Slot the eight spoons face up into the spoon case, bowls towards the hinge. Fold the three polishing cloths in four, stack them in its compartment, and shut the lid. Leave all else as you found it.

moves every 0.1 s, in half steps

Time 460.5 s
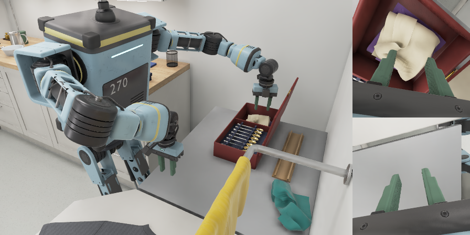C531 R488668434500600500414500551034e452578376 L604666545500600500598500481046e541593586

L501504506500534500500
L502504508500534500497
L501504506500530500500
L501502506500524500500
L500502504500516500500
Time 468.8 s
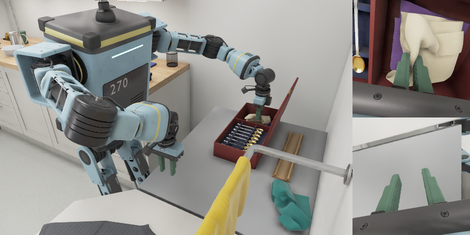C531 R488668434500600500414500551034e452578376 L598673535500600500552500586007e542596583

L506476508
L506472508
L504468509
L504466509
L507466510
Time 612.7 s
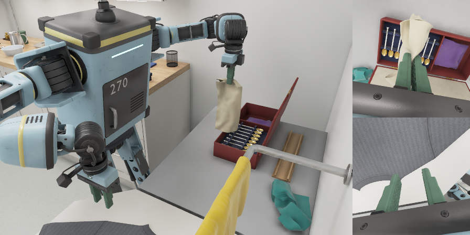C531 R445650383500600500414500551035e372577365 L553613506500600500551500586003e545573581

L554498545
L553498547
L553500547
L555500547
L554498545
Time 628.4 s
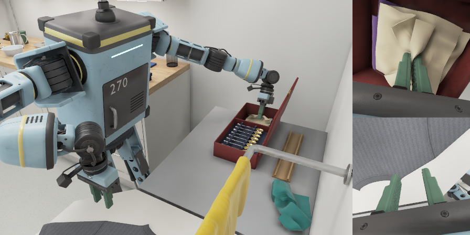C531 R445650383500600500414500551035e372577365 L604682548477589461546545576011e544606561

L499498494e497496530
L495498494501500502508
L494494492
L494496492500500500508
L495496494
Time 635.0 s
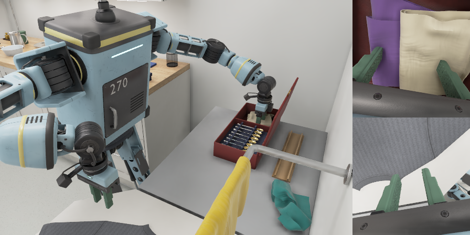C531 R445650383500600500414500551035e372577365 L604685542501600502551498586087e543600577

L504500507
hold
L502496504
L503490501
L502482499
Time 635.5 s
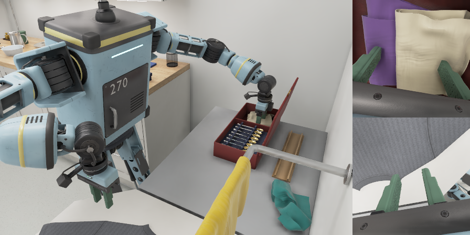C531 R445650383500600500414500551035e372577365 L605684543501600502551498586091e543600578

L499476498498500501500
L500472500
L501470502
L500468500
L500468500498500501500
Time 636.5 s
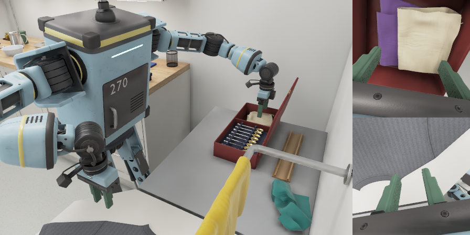C531 R445650383500600500414500551035e372577365 L605669543500600501551499586091e542593583

L500486500498500501500
hold
hold
hold
L500502500500500500497
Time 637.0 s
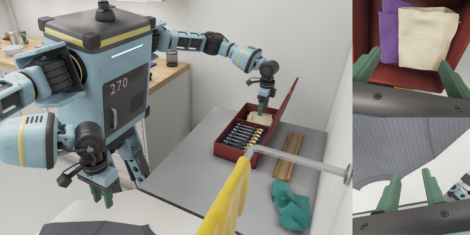C531 R445650383500600500414500551035e372577365 L605667543500600500551500586091e542592584

L504504503500500500481
L506508504
L507510505500500500482
L508512507
L509512509500500500482
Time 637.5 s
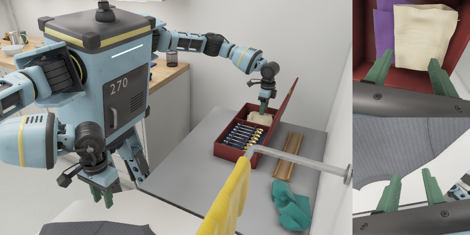C531 R445650383500600500414500551035e372577365 L607669545500600500551500586050e543593582

L510514506
L510514506500500500482
L510514506
L509512509500500500483
L508514507
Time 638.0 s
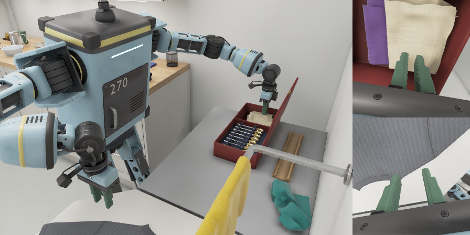C531 R445650383500600500414500551035e372577365 L609672547500600500551500586011e543595580

L508514507502500499496
L506516504
L504518503500500500500e504502491
L501520502e503502492
L502520499
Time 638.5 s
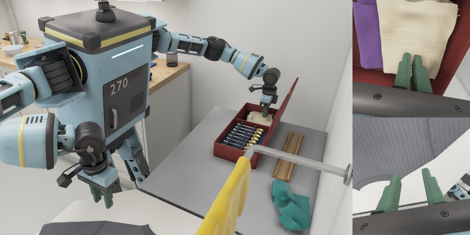C531 R445650383500600500414500551035e372577365 L610678548500600500551500586005e544597577

L502518499
L500520500
L501518502
L500516500
L499514498
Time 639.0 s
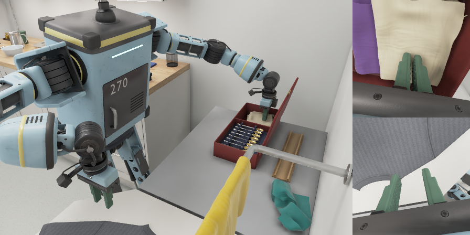C531 R445650383500600500414500551035e372577365 L610683548500600500551500586005e544600574

L500510500
L500508500
L498508501
L498506501
L500504500
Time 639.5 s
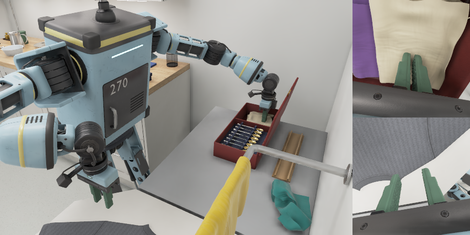C531 R445650383500600500414500551035e372577365 L610685548500600500551500586005e544601573

hold
L498502496
L497500495
L496500493
L495500489
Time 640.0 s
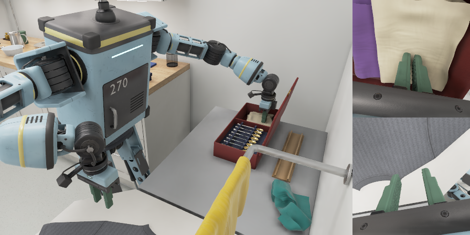C531 R445650383500600500414500551035e372577365 L610685547500600500551500586005e544601573

L493500490
L493500490
L493500490
L495500489
L495500489
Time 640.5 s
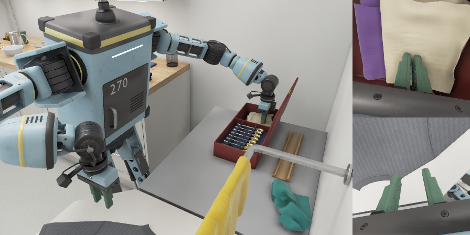C531 R445650383500600500414500551035e372577365 L608685544500600500551500586005e544601574

L494500487
L493500490
L494500492
L494500492
hold
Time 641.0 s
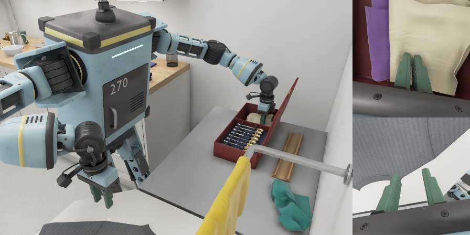C531 R445650383500600500414500551035e372577365 L606685541500600500551500586005e544601574

L498500496
L499498498
L499494498
L500488500
L500484500
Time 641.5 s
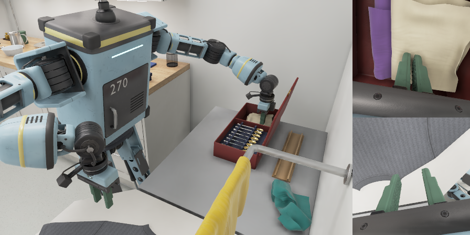C531 R445650383500600500414500551035e372577365 L606683540500600500551500586005e544600575

L498482501
L496478502500500500506
L496474502
L496470500500500500515
L493466499
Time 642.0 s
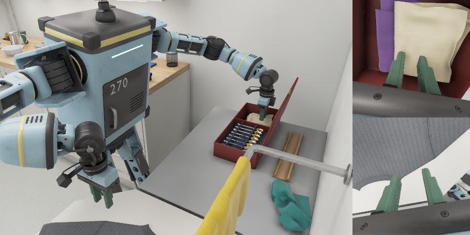C531 R445650383500600500414500551035e372577365 L605676541500600500551500586021e543597579

L491462500500500500509
L493460499e499476516
L491458500500500500509
L490460498
L491462500501500502509
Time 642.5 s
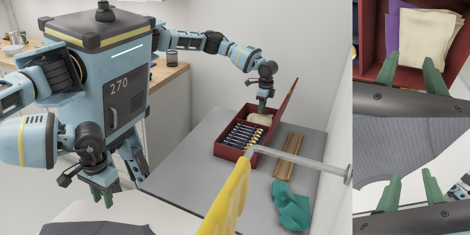C531 R445650383500600500414500551035e372577365 L602665540500600500551500586045e542591584

L493462499
L493466499
L493476499
L496484500
L498492501
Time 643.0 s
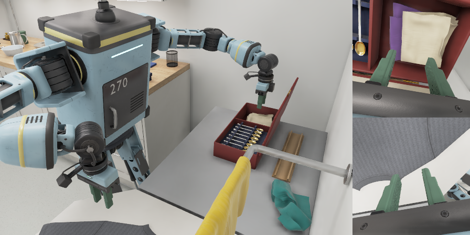C531 R445650383500600500414500551035e372577365 L601658540500600501551500586048e542588587

L500498500500500500503
hold
hold
L500500500
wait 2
L497498495
L493496490500500500497
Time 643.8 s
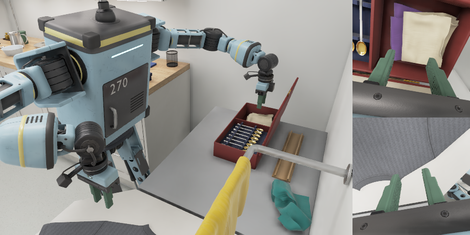C531 R445650383500600500414500551035e372577365 L600657540500600501551500586050e542588587

L487492482
L481488476
L475484468
L471482461500500500496
L466478454e505488493
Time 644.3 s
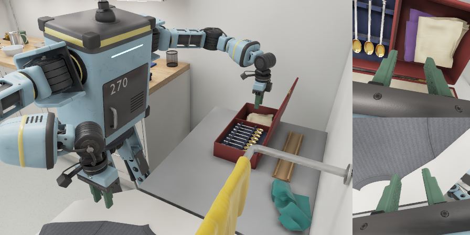C531 R445650383500600500414500551035e372577365 L594653531500600501551499586044e542587586

L462476450498500501497
L460476446
L459476445
L459478445
L460480442500500500496
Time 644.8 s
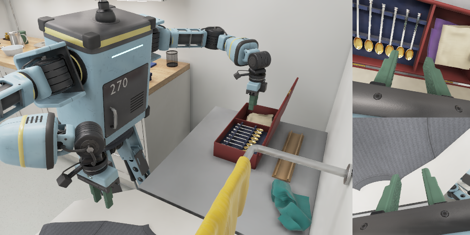C531 R445650383500600500414500551035e372577365 L583647516500600500551500586037e544585583

L460484437
L461486435e513494460
L462488432e515494454
L461490430e515498450
L460496428e514502444
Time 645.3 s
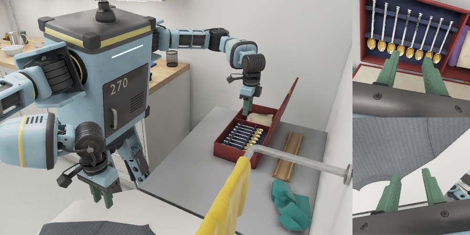C531 R445650383500600500414500551035e372577365 L572644497500600500551500586037e548585571

L463494425500500500500
L462498423
L462500423
L463500425
L466500428
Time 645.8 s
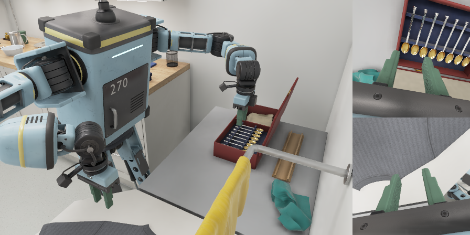C531 R445650383500600500414500551035e372577365 L562643476500600500551500586037e550586554

L469502428e497498432
L471504429
L474506430
L475510432
L479510435
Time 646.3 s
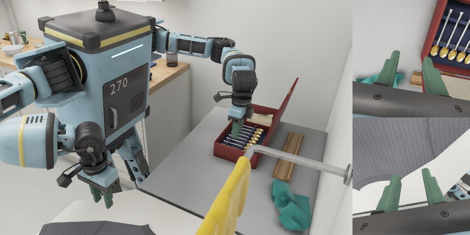C531 R445650383500600500414500551035e372577365 L554645456500600500551500586037e548587534

L482510437
L483510444
L485508452
L488506459
L492506466
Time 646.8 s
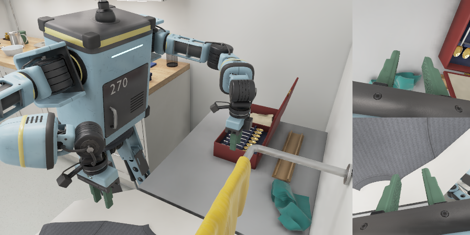C531 R445650383500600500414500551035e372577365 L550647444499600500551500586037e543589520

L495504476
L496504487e495494485
L497502495
L499500498
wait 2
B504500500
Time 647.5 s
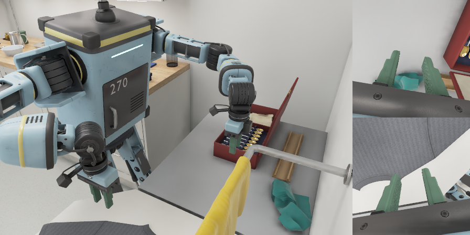C531 R445650383500600500414500551035e372577365 L549648440500600500551500586037e542588516

B516500500
B531500501
B544500501
B552500500
B553500500
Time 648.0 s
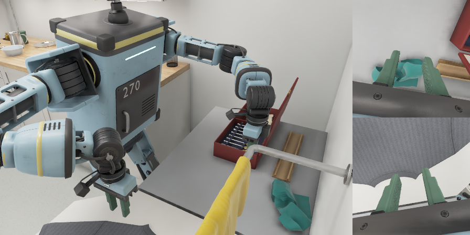C531 R461650374500600500414500551035e388577356 L565648431500600500551500586037e557588507

B547500501
B536500501
B521500500
hold
hold
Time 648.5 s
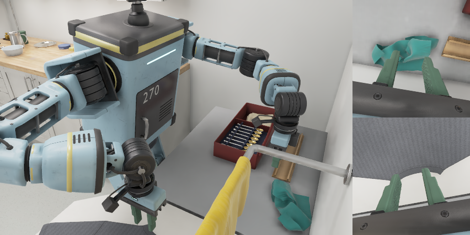C531 R476650365500600501414499551035e403577347 L581648422499600500551500586037e572588498

hold
hold
hold
hold
hold
